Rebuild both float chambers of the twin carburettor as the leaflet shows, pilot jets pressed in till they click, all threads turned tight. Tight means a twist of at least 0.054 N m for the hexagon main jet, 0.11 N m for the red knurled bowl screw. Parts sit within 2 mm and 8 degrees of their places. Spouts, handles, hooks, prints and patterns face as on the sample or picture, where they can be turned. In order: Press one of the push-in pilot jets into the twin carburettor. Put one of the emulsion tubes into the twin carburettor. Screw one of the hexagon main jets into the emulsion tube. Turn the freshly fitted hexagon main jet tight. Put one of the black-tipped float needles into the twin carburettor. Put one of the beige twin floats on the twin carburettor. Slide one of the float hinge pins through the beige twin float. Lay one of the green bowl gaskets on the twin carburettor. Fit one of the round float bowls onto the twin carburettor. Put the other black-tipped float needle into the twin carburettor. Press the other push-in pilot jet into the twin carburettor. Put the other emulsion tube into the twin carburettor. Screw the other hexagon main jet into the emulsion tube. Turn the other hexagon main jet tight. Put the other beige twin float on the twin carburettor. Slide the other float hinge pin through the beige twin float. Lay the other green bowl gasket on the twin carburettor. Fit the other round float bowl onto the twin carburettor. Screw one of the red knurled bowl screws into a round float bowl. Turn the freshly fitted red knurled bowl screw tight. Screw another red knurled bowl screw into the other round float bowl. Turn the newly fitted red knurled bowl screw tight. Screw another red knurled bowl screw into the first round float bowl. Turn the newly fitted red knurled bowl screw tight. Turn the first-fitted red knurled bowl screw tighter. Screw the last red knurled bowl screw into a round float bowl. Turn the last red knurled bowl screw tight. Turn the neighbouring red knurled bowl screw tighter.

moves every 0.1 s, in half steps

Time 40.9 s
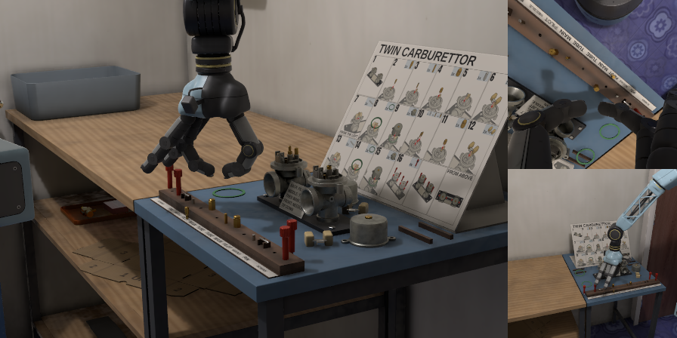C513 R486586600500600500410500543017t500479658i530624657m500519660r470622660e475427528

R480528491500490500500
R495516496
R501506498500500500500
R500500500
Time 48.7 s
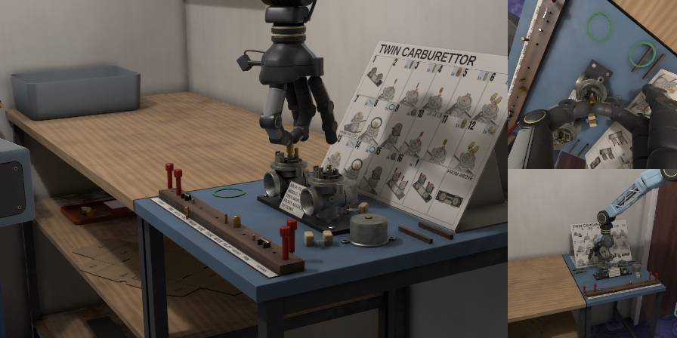C513 R519575616499600500563501578003t500486658i530595677m500512661r470594677e470432541

R494498498500608500500
R496498499500606500500
R496498501500606500500
R496498501500606500500
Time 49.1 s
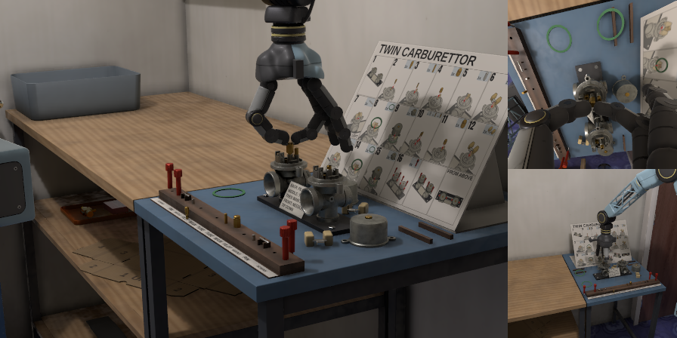C513 R519575616499600500599501515003t500486658i530595677m500512661r470594677e463432547

R496498501500608500500
R496498501500606500500
R496498501501606498500
R496498501501606498500
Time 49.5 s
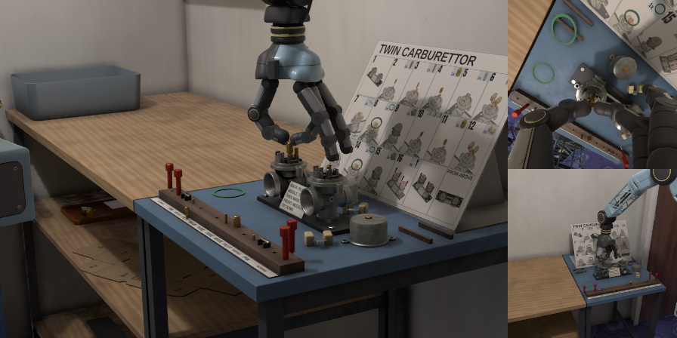C513 R519575616499600500583501445003t500486658i530595677m500512661r470594677e455432553

R496498501500608500500
R497498501499608502500
R498498499500606500500
R498498499500606500500
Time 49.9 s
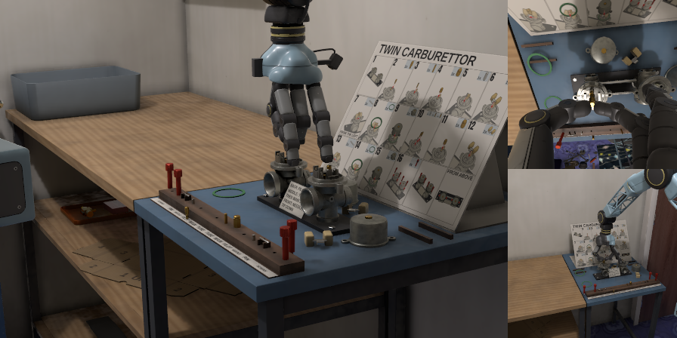C513 R519575616499600500524501403003t500486658i530595677m500512661r470594677e447434559

R498498499500606500500
R498498499500604500500
R498498499498572499500
R498498499498532499500
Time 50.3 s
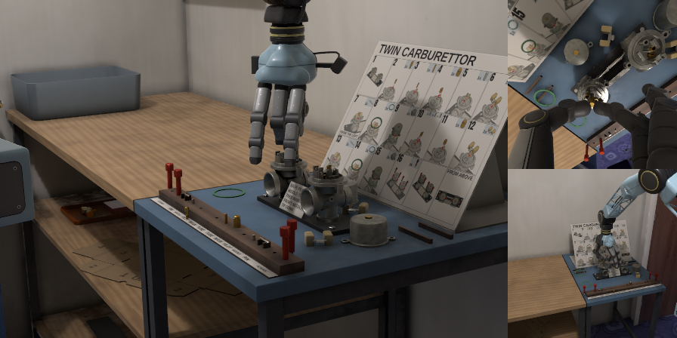C513 R519575616499600500467500405002t500486658i530595677m500512661r470594677e440437564

R498498499500506500500
hold
hold
R498496499500496500500t500505497m500491495
R498494499500486500500t500501499m500498499
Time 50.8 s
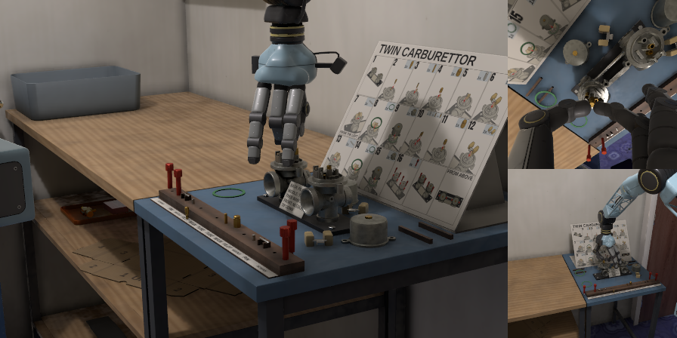C513 R519575616499600500465500406002t500486658i530595677m500512661r470594677e440437565

R498492499500454500500t500499500m500501500
R498492499500420500500
R501494498500400500500t500498500m500502500
R501498498500394500500t500497500i500510495m500504500r500510495
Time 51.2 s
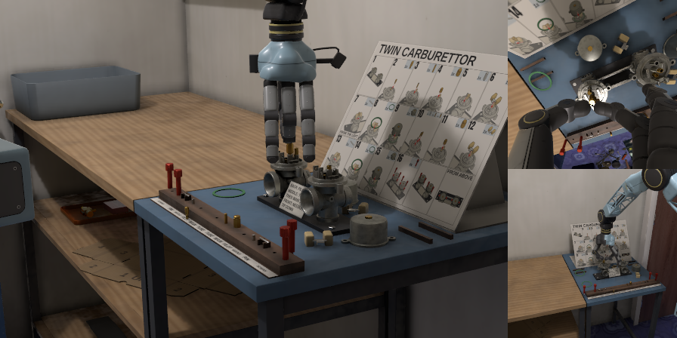C513 R518574616499600500510500400004t500485658i530595677m500512661r470594677e444434561

R500500500500392500500t500496500i500517491m500504500r500517491
R500498500500392500500i500518489m500503499r500517490
R502500501500392500500i500515490r500516489
R503500499500394500500i500512491r500515489
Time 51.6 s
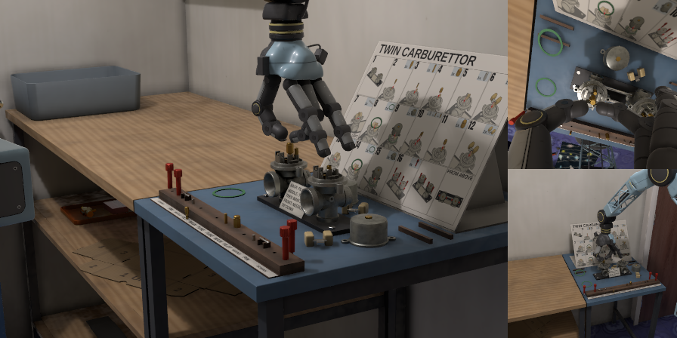C513 R518574616500600500575500434011t500481658i530613666m500516660r470612666e452432555

R501500498500394500500i500511491
R501500498500394500500r500507495
R500500500500392500500
R500502500499392502500r500501499
